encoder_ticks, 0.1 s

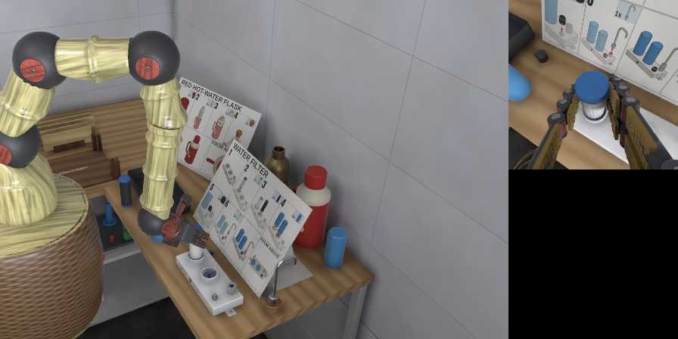R joints 25 27 47 113 121 48 -10, 467 -12 108, 53 45 -72, 65 -76 0, 34. Torso joints 394. Camera 85 -1185 1156, 36 76 -55, 92 -39 5
2337,2359,2582,3336,3423,2590,1939,34,394

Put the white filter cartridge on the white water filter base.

2336,2367,2587,3328,3427,2592,1934,24,394
